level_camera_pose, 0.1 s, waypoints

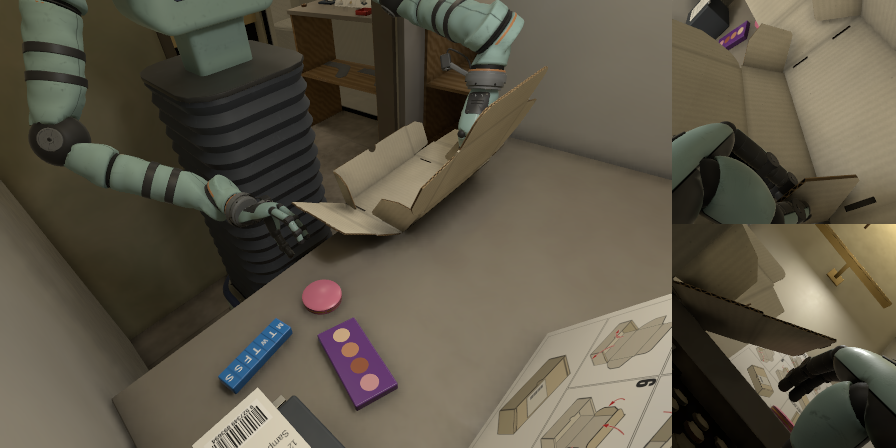R -128 450 502, 57 60 -57, 49 -80 -35, 64, tips 13 1 105, 18 77 106, 3 78 105. L 198 386 636, 9 98 18, 41 -20 89, 0, tips 13 -28 103, 17 -37 104, 5 -40 104. Base. Camera 1286, -8 63 77, 99 12 0
R468613375557560443549420465064t500500500i500500500m500500500 L549597409509598518541480589000t500500500i500500500m500500500 B500500500

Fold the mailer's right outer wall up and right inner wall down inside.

R468609376558566452555425462064 L550597409508598519541479589000t504476489i498515491m499506496
